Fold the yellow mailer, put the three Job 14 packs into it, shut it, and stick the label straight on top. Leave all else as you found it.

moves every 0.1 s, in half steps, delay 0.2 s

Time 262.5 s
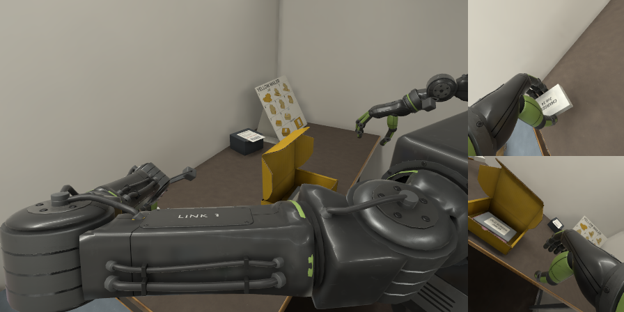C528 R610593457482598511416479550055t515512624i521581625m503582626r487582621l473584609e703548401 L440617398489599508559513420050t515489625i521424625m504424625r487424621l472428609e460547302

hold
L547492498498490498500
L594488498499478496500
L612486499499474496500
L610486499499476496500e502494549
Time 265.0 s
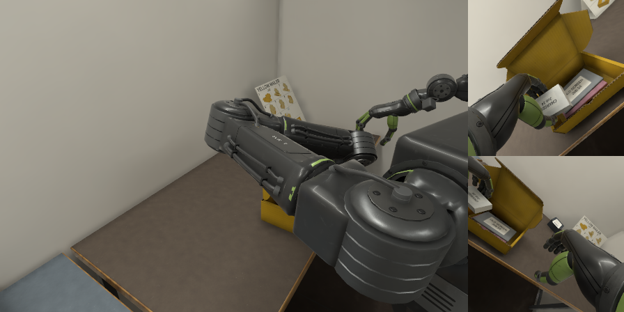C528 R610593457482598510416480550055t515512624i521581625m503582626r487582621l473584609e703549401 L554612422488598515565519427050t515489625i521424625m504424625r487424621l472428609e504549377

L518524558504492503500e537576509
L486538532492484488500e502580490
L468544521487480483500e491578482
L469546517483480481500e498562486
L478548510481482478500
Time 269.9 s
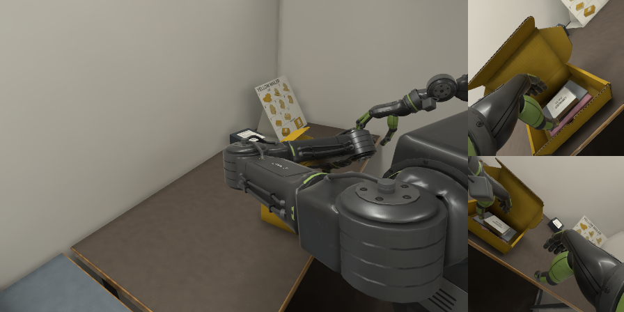C528 R610593457482598511416479550055t515512624i521581625m503582626r487582621l473584609e703548401 L558615431490598514557517419070t515496625i521411625m504410625r487410621l472409608e505568376

L491488468504532501500e453478478
L485492469502532500500
L483492469502534500500
L483492469502534498500
L483492469502532498500
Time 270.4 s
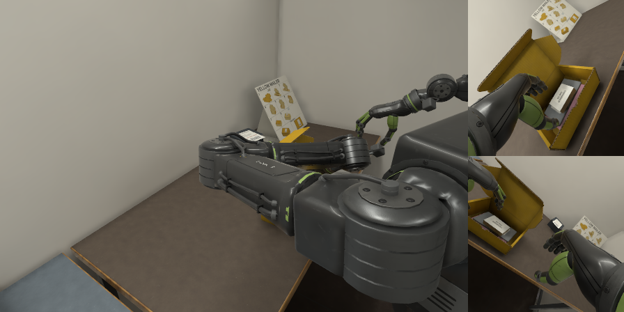C528 R610593457482598511416479550055t515512624i521581625m503582626r487582621l473584609e703548401 L556612423493598520529521407070t515496625i521411625m504410625r487410621l472409608e492563369

L483492471502532500500
L483492471504532501500
L488494476502526498500
L494496487e485488483
L499498496500502500500
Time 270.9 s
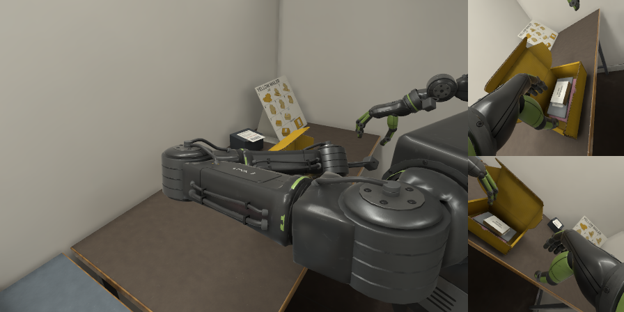C528 R610593457482598511416479550055t515512624i521581625m503582626r487582621l473584609e703548401 L552610416500597524500524403070t515496625i521411625m504410625r487410621l472409608e478560356

hold
hold
hold
hold
B499495504
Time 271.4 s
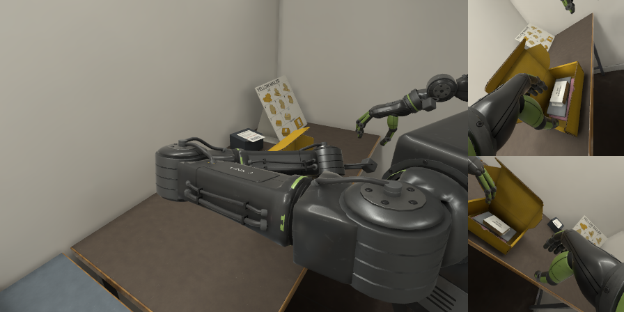C528 R610593457482598510416479550055t515512624i521581625m503582626r487582621l473584609e703548401 L552610416500597524499524403070t515496625i521411625m504410625r487410621l472409608e478559356

B497487511
B494478519
B492469527
B490461533
B489454539
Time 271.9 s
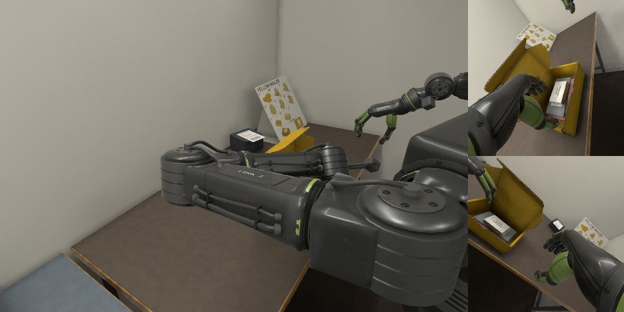C528 R611592461482598510413479544055t515512624i521581625m503582626r487582621l473584609e708548409 L556610416499597524506524403070t515496625i521411625m504410625r487410621l472409608e486559353

L502498500 B489449543
B488445547
B487443549
B487442550
B487442549
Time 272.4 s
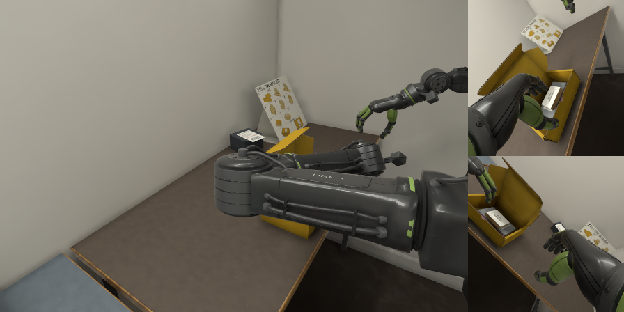C528 R616593473480598506406479528055t515512624i521581625m503582626r487582621l473584609e719548437 L570610419494597523523524406070t515496625i521411625m504410625r487410621l472409608e510559344

B488444548
L498498498 B488448545
B489452541
B490458536
B492466529
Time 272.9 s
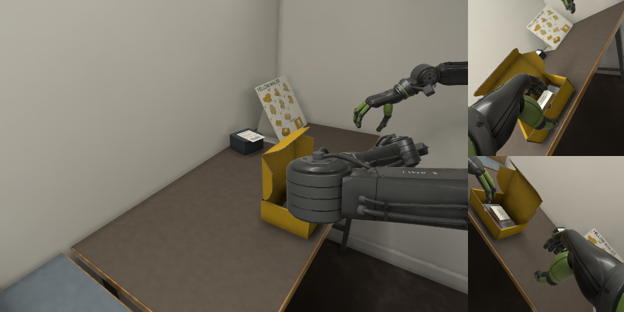C528 R619593484479598503403479513055t515512624i521581625m503582626r487582621l473584609e726548468 L581610423491597522537524410070t515496625i521411625m504410625r487410621l472409608e536559339

B494475522
B496484514
B498492507
hold
hold
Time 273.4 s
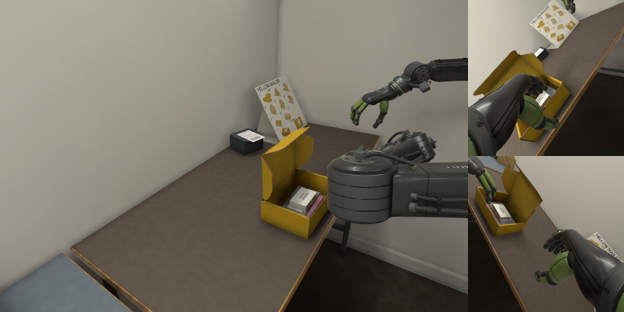C528 R619593489479598501402479506055t515512624i521581625m503582626r487582621l473584609e727549482 L586610426489597521544524413070t515496625i521411625m504410625r487410621l472409608e547559338

hold
hold
hold
hold
hold
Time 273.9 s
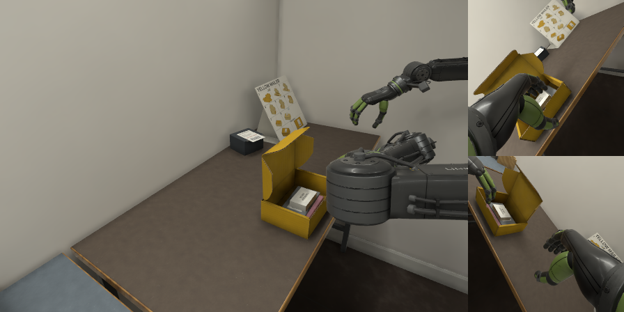C528 R618593489479598501402479506055t515512624i521581625m503582626r487582621l473584609e727548481 L586610426489597521544524413070t515496625i521411625m504410625r487410621l472409608e547559339

hold
hold
hold
L502498498e503528496
Le506564487
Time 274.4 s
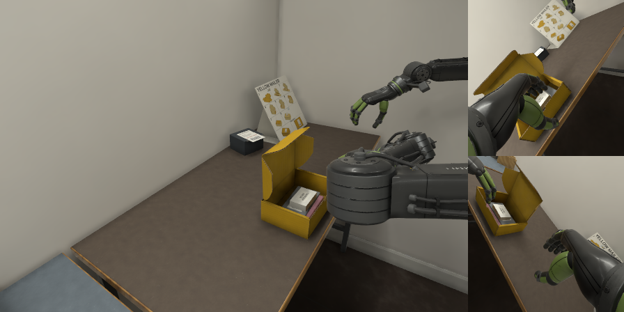C528 R618593489479598501402479506055t515512624i521581625m503582626r487582621l473584609e727548482 L586610426489597521544524413070t515496625i521411625m504410625r487410621l472409608e547559339

L500498498e511578484
Le519580487
Le524580490
L502498498e528578491
Le534578494
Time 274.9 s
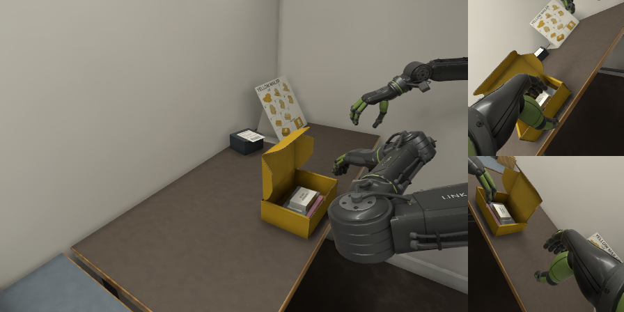C528 R618593489479598501402479506055t515512624i521581625m503582626r487582621l473584609e727548482 L586610425489597521544524413070t515496625i521411625m504410625r487410621l472409608e551578335

Le540576495
L502498498502500502500e543574497
Le548570502
Le554570503
L500496498e560566505
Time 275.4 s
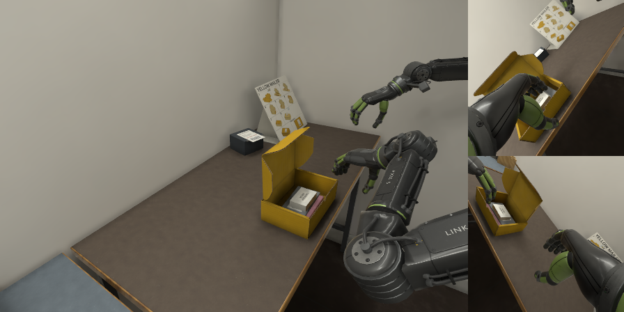C528 R619593489479598501402479506055t515512624i521581625m503582626r487582621l473584609e727548482 L586610425489597521544524413070t515496625i521411625m504410625r487410621l472409608e562599334

Le564562507
Le555550510
hold
hold
hold
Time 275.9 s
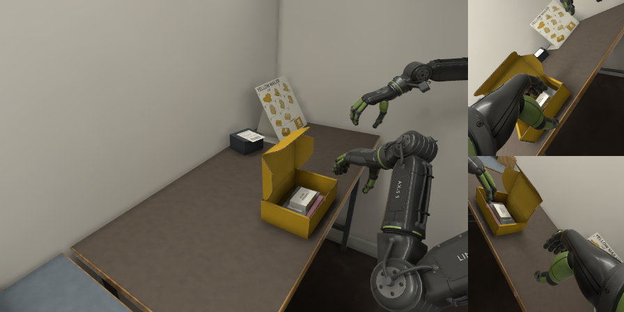C528 R619593489479598501402479506055t515512624i521581625m503582626r487582621l473584609e727548482 L586610425489597521544524413070t515496625i521411625m504410625r487410621l472409608e576613336

hold
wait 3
Re500508500 L500498498e500500500
Le504502501
hold
Re500506502
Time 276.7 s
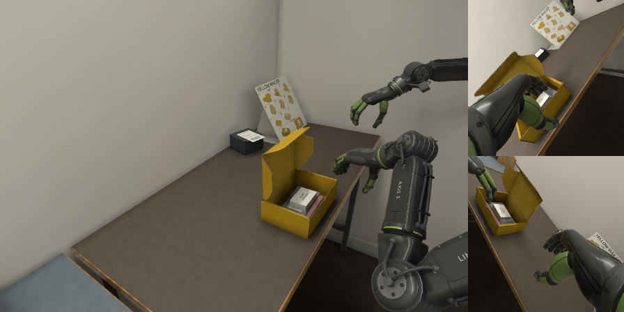C528 R618592489479598501402479506055t515512624i521581625m503582626r487582621l473584609e727549482 L586610425489597521544524413070t515496625i521411625m504410625r487410621l472409608e576613336

hold
hold
Re502500500
Re502500500
Re502500500
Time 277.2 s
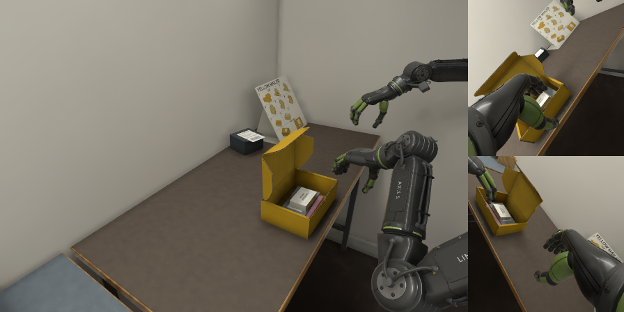C528 R618593489479598501402479506055t515512624i521581625m503582626r487582621l473584609e727550482 L586610425489597521544524413070t515496625i521411625m504410625r487410621l472409608e576613336

Re502500500
Re500516500 Le500500500
hold
R500496498
Re498506502
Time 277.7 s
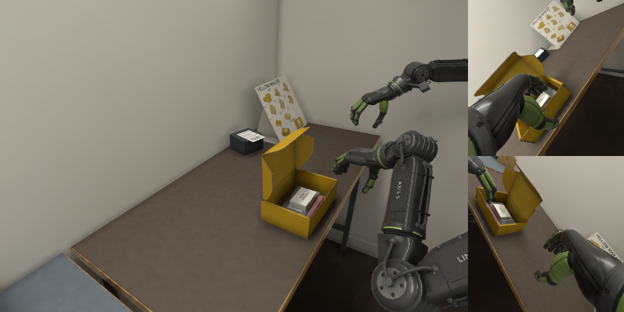C528 R619593489479598501402479506055t515512624i521581625m503582626r487582621l473584609e727552482 L586610425489597521544524413070t515496625i521411625m504410625r487410621l472409608e576613336

Re502502498
Re500514500 Le500500500
hold
R500494498502500500500
Re498516500 Le500500500
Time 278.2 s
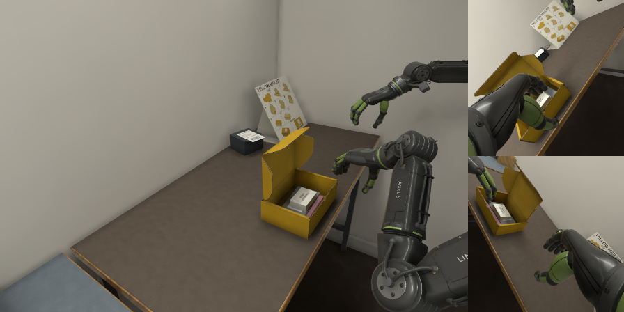C528 R619593489479598501402479506055t515512624i521581625m503582626r487582621l473584609e727554482 L586610425489597521544524413070t515496625i521411625m504410625r487410621l472409608e576613336

hold
Re498518500 Le500500500
hold
hold
hold
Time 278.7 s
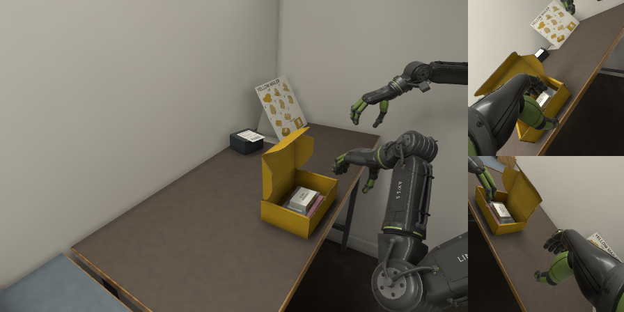C528 R619593489479598501402479506055t515512624i521581625m503582626r487582621l473584609e727557481 L586610425489597521544524414070t515496625i521411625m504410625r487410621l472409608e576613336

hold
R479494482503494509500t500493500i500508500m501508500r500508500l500507500 L471486483508508503500
R457492466503488517500 L441472465517516509500
R448492458504486521500 L428468457518518511500
R448492458504484523500t500497500 L426468457519518509500
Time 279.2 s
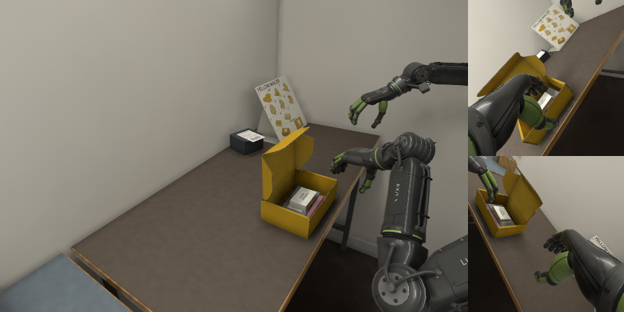C528 R614592486473596501404473501065t515507624i521587625m504587626r487588622l472591609e725554483 L580607423487595527538530413070t515496625i521411625m504410625r487410621l472409608e573611327

R450494461504484521500 L430470461519518509500
R450494463504486521500e464474518 L431470464518518511500
R448492462502486523500e458482519 L429470463518518511500
R448492462502486523500e456482519 L427468463519518509500
R448490460504486523500 L427468463519518509500
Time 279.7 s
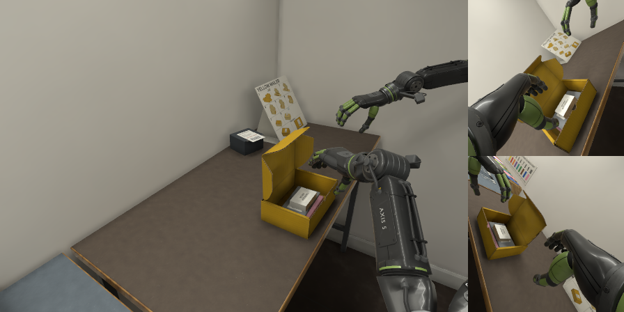C528 R597590475452588499413453485070t515504624i521589625m504590626r487590621l473590609e716546487 L558598412484587547516549415070t515496625i521411625m504410625r487410621l472409608e566601301

R448492460504486521500 L427470463519518509500
R450490471504486521500 L429468465519518509500
R452488483504486521500 L430468471519516509500e495462469
R455484500504486521500 L429468486518516511500e499506504
R454480518504486523500 L431470500518518511500e498532534
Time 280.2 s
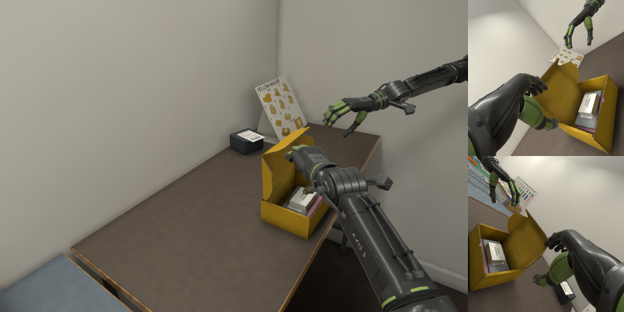C528 R584588467438578496425439473070t515504624i521589625m504590626r487590621l473590609e703548492 L539590404485577562499563422070t515496625i521411625m504410625r487410621l472409608e564585285

R452480532504486523500e452490508 L434472519516518511500
R447484537504484521500e442494508 L437474536516518511500
R443492535502484521500e434506507 L442484551516518511500
R442496528502488521500e430512504 L450492554516516511500
R465500516502494513500e457508501 L471498536511510508500
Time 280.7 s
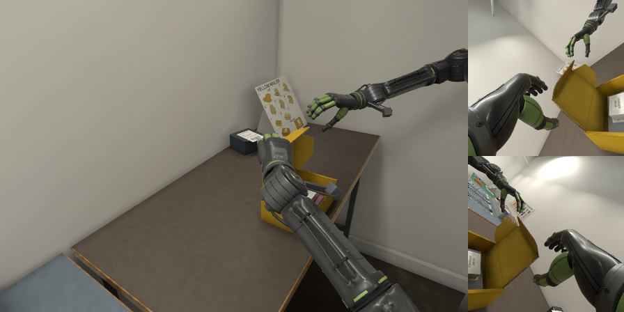C528 R568583475424564488444427461070t515504624i521589625m504590626r487590621l473590609e688547494 L521583411490564576480574435070t515496625i521411625m504410625r487410621l472409608e561593303

R489494502501498506500e486502500 L492494511
R503494496502500502500e498502500
Re498500500
hold
hold
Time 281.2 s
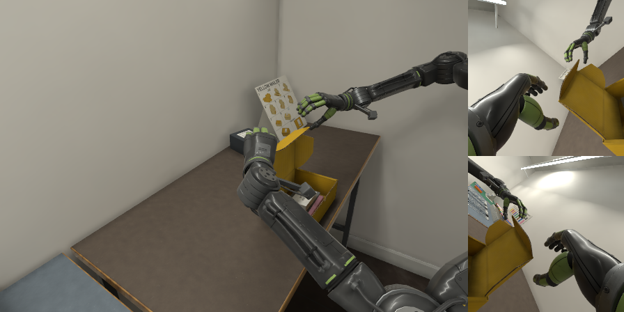C528 R564583477421560486450424459070t515504624i521589625m504590626r487590621l473590609e683548494 L518582416491560580474576440070t515496625i521411625m504410625r487410621l472409608e559595310

hold
hold
L502498498
L504498499
hold
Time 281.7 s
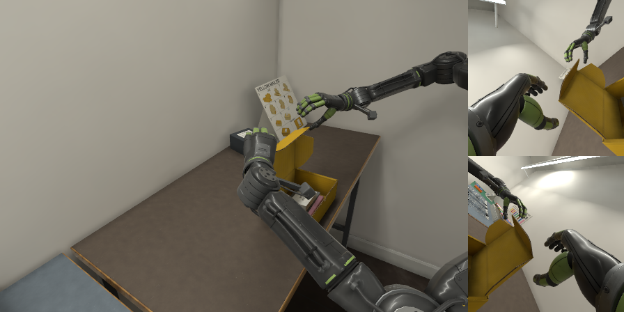C528 R563583477421560486450424459070t515504624i521589625m504590626r487590621l473590609e683548494 L517583416491560579474576440070t515496625i521411625m504410625r487410621l472409608e559595311

hold
hold
R488512488498498500500 L509512516502502498500
R476526475498494502500 L519526532503504496500
R471534470497494504500 L522534538503504496500
R472530473498496502500 L522530534503502496500
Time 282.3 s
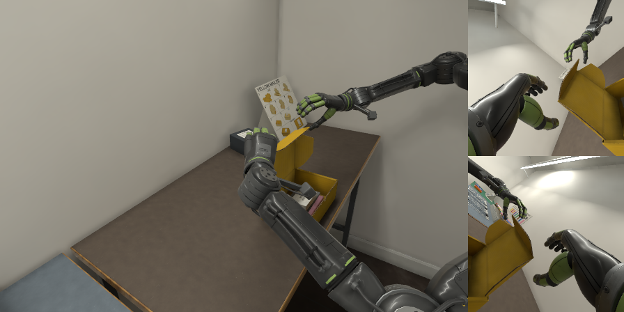C528 R561585475421560484450424459070t515504624i521589625m504590626r487590621l473590609e679550494 L519585419493559580474577441070t515496625i521411625m504410625r487410621l472409608e560597314

R482516466500504500500 L530518526500496500500
R490502462504512499500 L535504518497488506500
R496498467507516495500 L532498512495482507500e500490476
R495498473509518495500 L526496513493482507500t501499500
R492500476509512495500 L522498516493488507500
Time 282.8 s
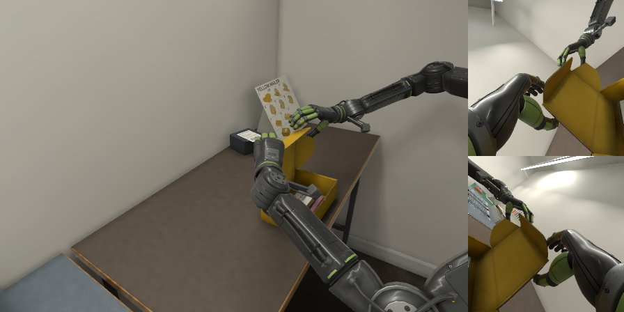C528 R555591467421561489447425460071t514503624i521589625m504590626r487590621l473590609e676558493 L526591427487561578478575438071t514497624i521411625m504410625r487410621l472409608e562600313

R494504479509504494500t502502501 L520500516493494507500t502497500
R500500480508498499500t503502501 L519500505497502508500t503496500
R509502481509492506500t503503501 L521502494503508509500
R524508478510486510500 L529508483506514513500t504495500
R535512474512482512500t503504500 L537512476507518516500
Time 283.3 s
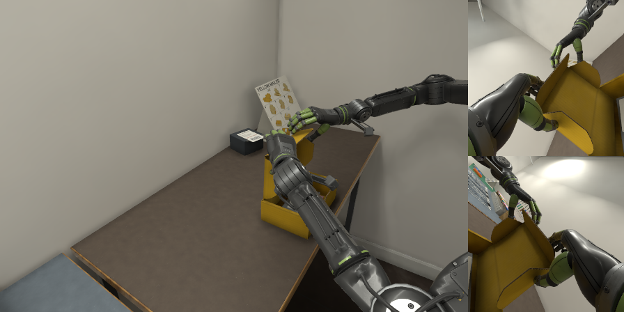C528 R554592462422563497444429457072t513502624i521589625m504590626r487590621l473590609e677566492 L530591430479563575476571433073t513498624i521411625m504410625r487410621l472409608e561597311

R539518472512480514500 L539518472509520516500t504495501
R537522472512480514500t504504500 L539522472512522514500t504495501
R535524474512480514500 L537526474509522516500t504495501
R535528476512478512500 L535528476507522516500
R533532475514478511500 L532530477507522516500i500501500
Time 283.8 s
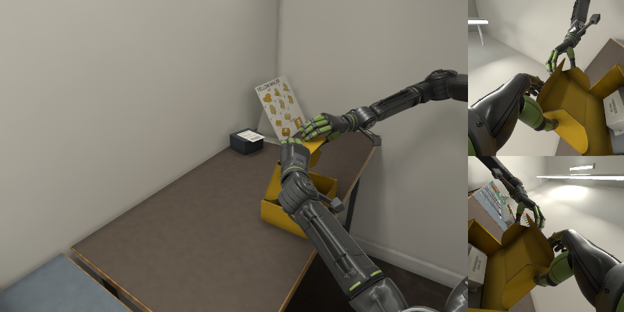C528 R563596456416554491461430440070t514504624i521589625m504590626r487590621l473590609e681563493 L539595423484554582455570445071t514496624i521410625m504410625r487410621l472409608e569606307

R530534477515478509500 L530534479505522517500i501502500
R528536479515478507500i501500500 L530536479503522517500
R526538480517480505500 L526538480501520518500
R524542482519480505500i501499500e484496499 L523542484498520520500e503502496
R521542483520480503500 L521542485498520520500
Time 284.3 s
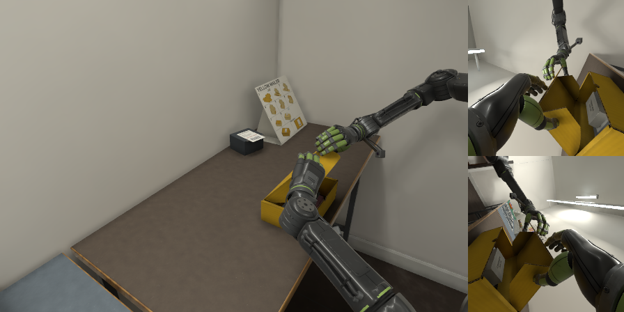C528 R571605450414548482480437425070t516504624i521590625m504590626r487590621l473590609e681563493 L547604417492549587435563458070t516496624i521411625m504410625r487410621l472409608e574610306

R517542487520482503500t501502500 L519544485498518520500t501496500
R514542488520484502500 L516542489497516520500t500496500i500501500
R510526492514490500500t500502501 L511526494498512512500
hold
Ri500498501 Lt499496500
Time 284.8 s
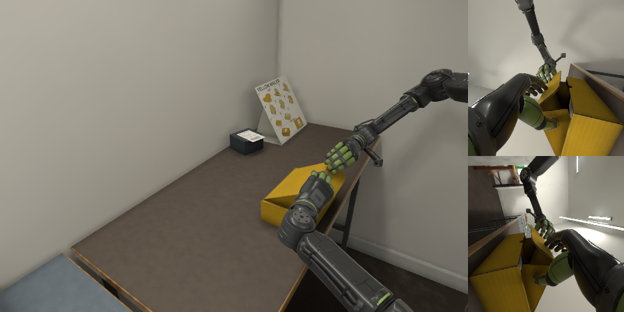C528 R576616446416549477495451413070t517504624i521590625m504590626r487590621l473590609e677562493 L552616414496550587418548468070t517495624i521411625m504410625r487410621l472409608e574610306

Rt499503500 L502498498500500500500i499501500
R500494500498500500500t499501500r500497500l500499500 L500494498500498498500i499502500r500504500l500503501
R499472508488506500500t500501500i500500499r500499500 L490470496504494489500t500491500i500505500m500502500r500506500l500506501
R499448518478512500500t501499500i500501499m500501500r500502500l500502499 L479446494506490479500
R500436524476514500500t501496500i500504499m500504500r500505500l499506498 L475432494506488477500i500505500m500503500r500504500
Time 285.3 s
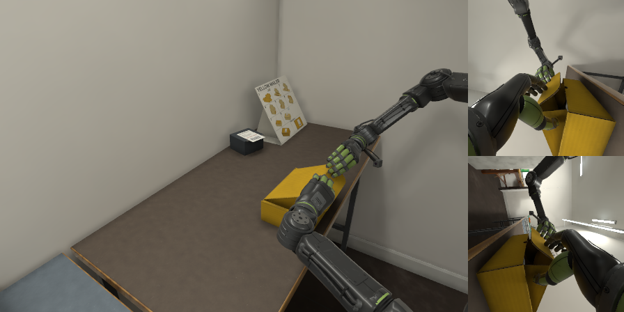C528 R576616446416549477495451413071t516504625i521589626m504590626r487589621l473588610e678562493 L552615414497549587419550469069t516495624i521411625m504410625r487412621l472410609e574610306

R498428524478516498500t501494500i500506500m500506500r500507500l499508497 L474428495506486479500t499493500i500505500m500503500r500503500l500503500e485484491
R495424526480516497500t500486499i500516499m500516500r500513500l499517493 L472426495503484480500t500493500i500505500m500504500r500504500l500503500
R495428530483516495500t499488498i500513499 L474426495501482482500m500504500r500504500l500504500
R492460531484514485500t499491498e512472502 L492442501495478485500t500508500i500495500m500498500r500494500l501496500
R491494531484512475500r500505500l499505497e489470502 L511460508489474484500
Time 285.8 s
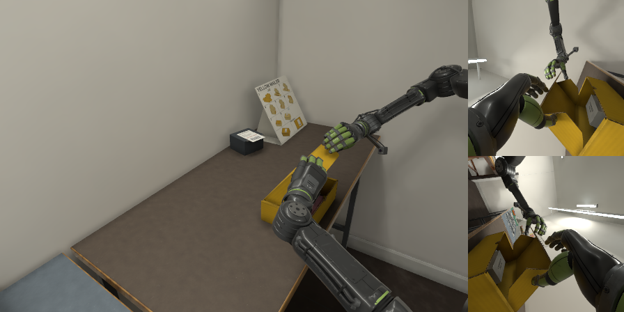C528 R575597453414547479482434427092t516494624i521602625m504601626r487600622l473596607e686557494 L544597413495547588436566462054t515486624i521418625m504415625r487419621l472417609e571606303

R487508528484510473500e484478501 L519472509487474483500t499509500
R493506515491504482500l499502499 L513484504t500503500
L506492499500496498500l500499500
R502500498500500500500
L503498496500500500500
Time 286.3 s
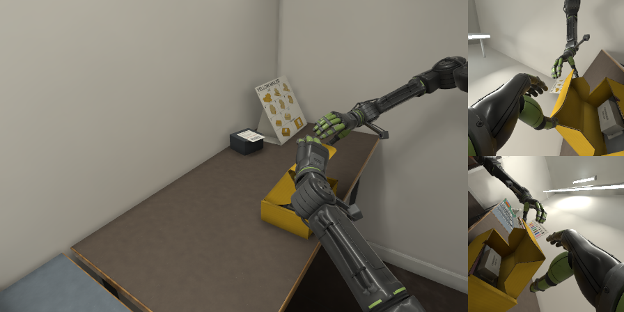C528 R573596460422559479464431437096t516488623i521606624m504607626r487607622l472602604e684552494 L546589414486555582452569446066t515494624i521413625m504412625r487413621l473413609e569601297

Ll499498500
L500498498
hold
L502498498
hold
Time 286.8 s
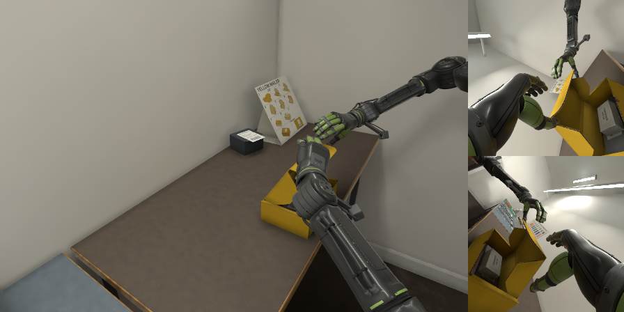C528 R573596460422559479465431437096t515488623i521606624m504607626r487607622l472604602e684552494 L546589414486555582452569446066t515494625i521413625m504412625r487413621l472410609e569600297

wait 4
R500498500498500498500 L502496498500498500500
R496502510494504491500 L506490501495490495500
R493504517489506482500 L511482504492484488500
R490506523488506478500 L515476505490480486500
R490506523488506476500 L517476505490480488500
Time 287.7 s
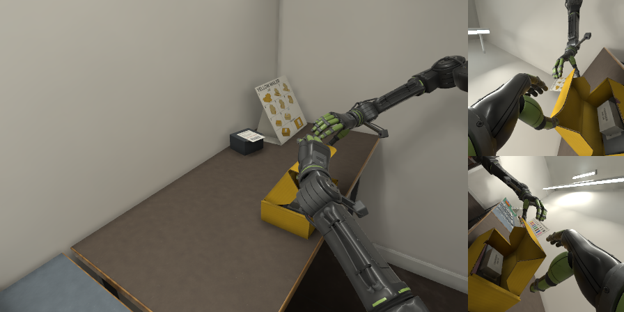C528 R572597462426564478458431441096t515488623i521606624m504607626r487607622l472604602e683551494 L547587415483558579459569440066t515494625i521413625m504412625r487413621l472410609e567597295

R490506525488508474500 L517474505490480488500e480470498
R488506524486508473500 L519474507488478486500e489496514
R487506526484508473500e470478497 L521474508489476484500e496516532
R487506528485510471500e472484495 L517472507487474481500e498524544
R485506530483510469500e468486494 L515476509487472481500e497524554
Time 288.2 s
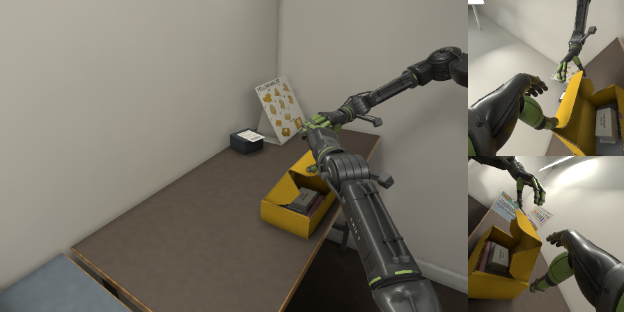C528 R569600469442577473438437453096t515488623i521606624m504607626r487607622l472604602e676544493 L551581416476569568482566427066t515494625i521413625m504412625r487412621l472410609e562591296

R483504529483510469500e465490494 L514480513487472483500
R483504525483508469500e461488491 L513490517487472483500
R484506522483508469500e457492490 L512498522485472483500
R484514509483510469500e459500491 L514504527485472483500
R484520497483510469500e461504489 L511506530487472483500
